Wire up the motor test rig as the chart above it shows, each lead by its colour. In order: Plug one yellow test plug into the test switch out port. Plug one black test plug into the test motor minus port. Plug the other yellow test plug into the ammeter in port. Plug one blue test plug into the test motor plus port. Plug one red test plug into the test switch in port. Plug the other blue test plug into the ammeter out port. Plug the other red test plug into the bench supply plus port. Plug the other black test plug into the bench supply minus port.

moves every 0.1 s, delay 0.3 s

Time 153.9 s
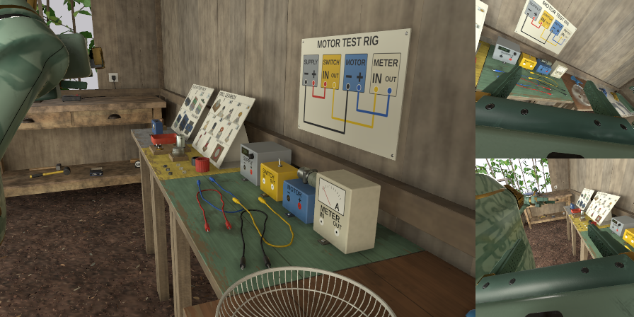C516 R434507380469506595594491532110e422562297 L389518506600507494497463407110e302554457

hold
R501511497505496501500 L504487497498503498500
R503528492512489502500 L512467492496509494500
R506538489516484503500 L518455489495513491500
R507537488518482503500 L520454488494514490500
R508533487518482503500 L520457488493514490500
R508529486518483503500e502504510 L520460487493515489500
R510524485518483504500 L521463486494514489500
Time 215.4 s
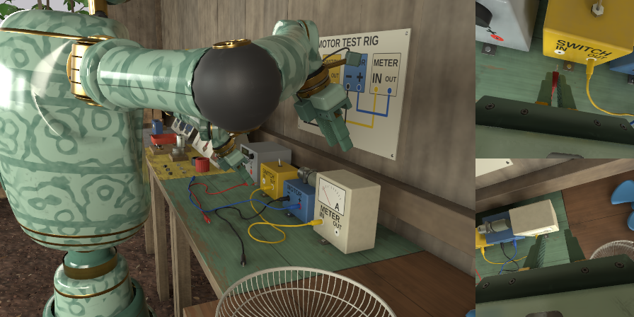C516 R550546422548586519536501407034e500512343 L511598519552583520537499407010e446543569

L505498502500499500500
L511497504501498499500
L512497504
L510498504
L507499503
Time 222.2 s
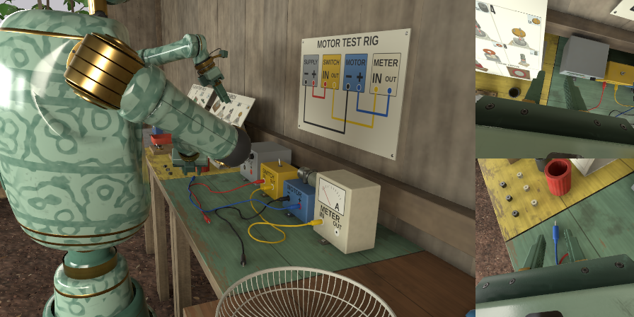C516 R460600549495570571600500507034e495552446 L490541578548586519536500407034e397510591

R499504503
hold
hold
R500500499500500500466
hold
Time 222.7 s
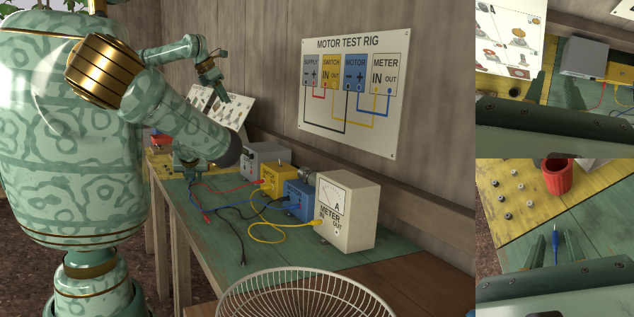C516 R460605552496570572600500506034e492553448 L490541578548586519536500407034e397510591

hold
hold
hold
hold
R501487500500502500500 L500499500
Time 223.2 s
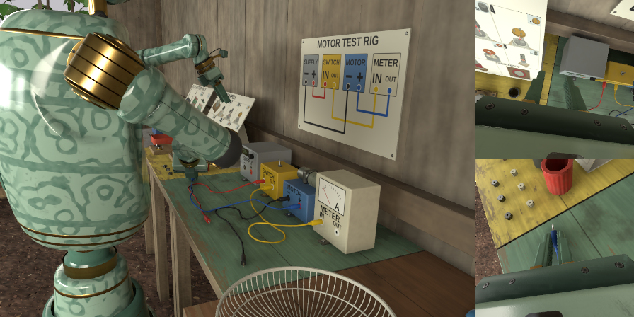C516 R460605552496570572600500506010e492553448 L490541578548586519536500407034e397510591

R502473499500504500500
R505462494500507500500
R512459486500510500500e513495492
R522469474500512500500
R531483464500513500500
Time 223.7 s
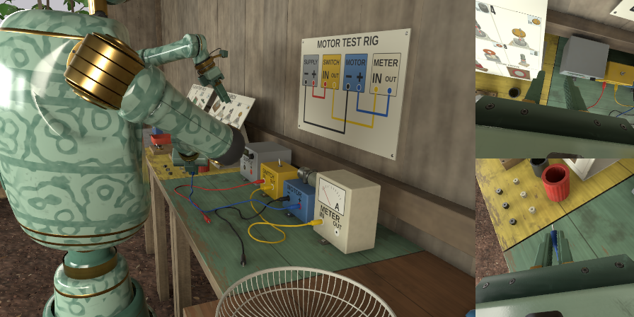C516 R461595551500570572600500500010e494551447 L490541578548586519536500407034e397510591

R536494458500512500500
R537498456500512500500
R537500456500512499500
R536501456500512499500
R536501455500511500500e511505456
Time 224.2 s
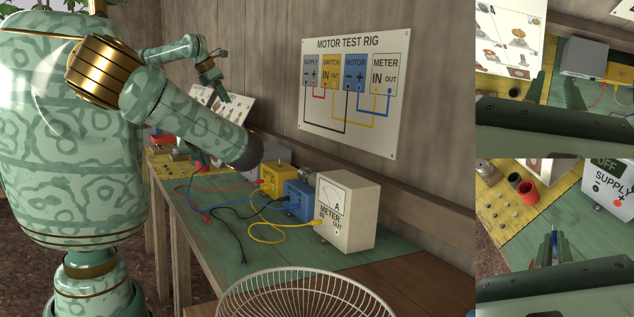C516 R475586535513570571598500481010e503552436 L490541578548586518536500407034e397510591

R535500455500511500500
R535500454500512500500
R533500453500512500500
R532501453499512500500
R532501451499513500500
